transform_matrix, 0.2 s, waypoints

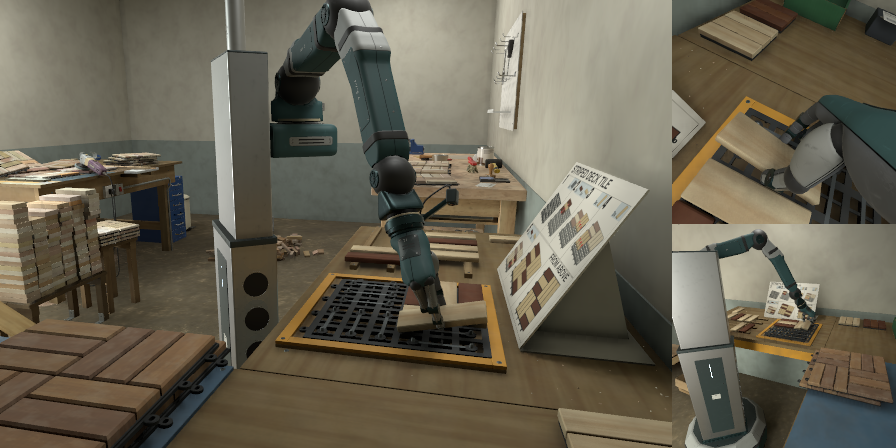R 88 -634 53, 43 -5 -90, -58 -78 -23, 26, tips 14 19 124, 15 75 125, 6 44 63. Base. Camera -356 -1254 366, 38 90 -22, 92 -39 0
matrix: 0.698 -0.575 0.427 0.088 -0.619 -0.784 -0.045 -0.634 0.361 -0.232 -0.903 0.053; gripper: 0.026; thumb: 0.014 0.019 0.124; index: 0.015 0.075 0.125; middle: 0.006 0.044 0.063
base: 0.000 0.000 0.000

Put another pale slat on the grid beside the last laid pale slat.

matrix: 0.698 -0.575 0.428 0.092 -0.615 -0.786 -0.053 -0.633 0.367 -0.226 -0.902 0.041; gripper: 0.010; thumb: 0.016 0.032 0.122; index: 0.016 0.062 0.123; middle: 0.006 0.045 0.063
